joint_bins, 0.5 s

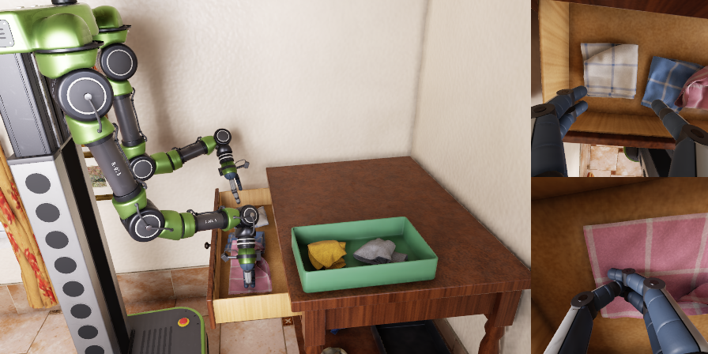R joints -25 5 71 -32 -98 -56, 432 -121 629, 1 2 -100, 13 99 3, 0, tips 0 8 139, 12 -7 142, -12 -7 142. L joints 23 -5 104 42 -106 67, 443 286 762, 21 -2 -98, -8 -100 0, 90, tips 0 54 146, 12 -53 147, -12 -52 147. Torso joints 601. Base. Camera 363 -1187 1542, 12 89 -43, 99 -16 -5

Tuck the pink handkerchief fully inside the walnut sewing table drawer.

141 121 136 124 134 117 0 128 128 128 128 128 128 128 128 128 128 128 128 128 128 128 181 128 128 128 128 128 128 128 128 128 128 128 128 128
